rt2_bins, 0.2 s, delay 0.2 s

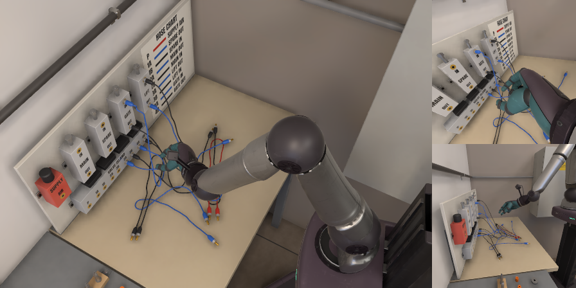R 582 -127 252, 77 1 -64, 2 -100 1, 12, tips 15 27 124, 15 66 126, 6 43 74, -10 40 66, -21 39 59. Base. Camera 245 507 1280, 16 -57 -80, -96 -27 0

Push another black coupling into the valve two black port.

0 130 146 106 128 129 157 221 128 128 128 128 128 128 128 128 128 128 128 128 128 128 128 128 128 128
